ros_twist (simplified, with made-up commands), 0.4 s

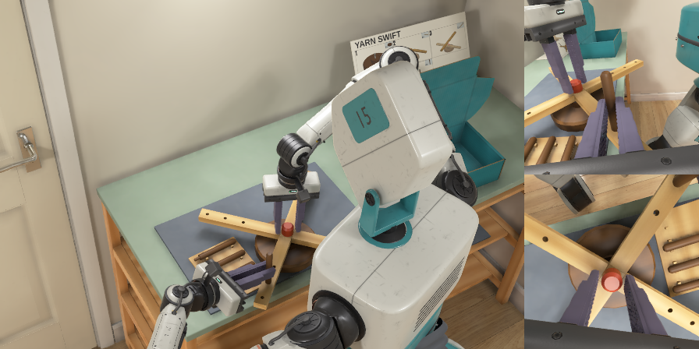R 382 -130 841, 0 0 -100, 69 73 0, 39. L 323 28 871, -18 -93 -32, -98 19 0, 13. Base. Camera -338 911 2284, 43 -56 -71, -77 -63 3

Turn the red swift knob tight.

right_twist: {linear: {x: -0.002, y: 0.004, z: 0.010}, angular: {x: 0.12, y: 0.01, z: -0.52}}
right_gripper: {position: 0.039}
left_twist: {linear: {x: 0.193, y: 0.022, z: -0.002}, angular: {x: -0.01, y: 0.00, z: 0.20}}
left_gripper: {position: 0.000}
cmd_vel: {linear: {x: 0.000, y: 0.000}, angular: {z: 0.000}}
